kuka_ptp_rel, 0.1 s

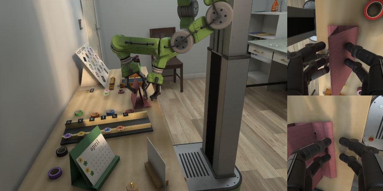R joints -50 -34 28 96 139 91 21, 308 -18 20, 33 2 -94, -94 -6 -33, 14, tips 19 -14 146, 18 15 147, -18 16 147, -18 -17 147. L joints -23 -20 63 51 133 143 -27, 367 40 101, -30 -2 -95, 95 6 -30, 36, tips 18 26 146, 18 -26 147, -18 -26 146, -18 28 147. Torso joints 771. Base. Camera 386 1067 503, -4 -92 -40, -100 7 -7

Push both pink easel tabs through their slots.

R: PTP_REL {A1 0.06, A2 0.15, A3 0.10, A4 -0.09, A5 -0.05, A6 0.18, A7 -0.18}
R: GRIP(15.0)
R: SET_ring({ring_x 0.0, ring_y 1.5, ring_z -1.1})
L: PTP_REL {A1 -1.10, A2 -2.69, A3 -0.25, A4 2.96, A5 1.60, A6 -5.13, A7 3.74}
L: GRIP(36.3)
L: SET_ring({ring_x 0.0, ring_y -0.9, ring_z -0.9})
